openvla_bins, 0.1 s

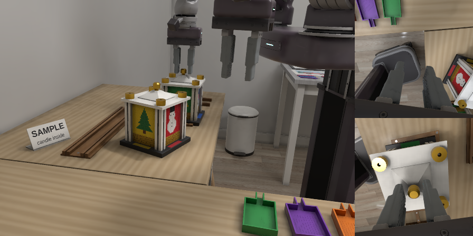R 19 -146 947, -3 95 32, -98 -9 18, 30. L 109 -83 565, -4 95 32, -90 -17 41, 32. Base. Camera 314, 3 -95 -32

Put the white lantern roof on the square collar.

128 125 127 128 128 128 80 128 128 128 128 128 128 86 128 128 128
